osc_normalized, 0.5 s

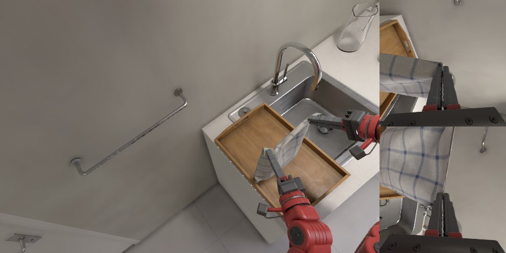R 507 -437 1250, 82 21 -53, 52 11 85, 2. L 506 -260 1246, 90 -38 -21, 23 1 97, 3. Camera 339 -16 1924, 51 -14 -85, -56 -81 -20

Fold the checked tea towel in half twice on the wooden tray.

[0.195, 0.006, -0.101, -0.124, 0.105, -0.029, 1.00, 0.164, -0.007, -0.122, 0.107, 0.032, 0.032, 1.00]
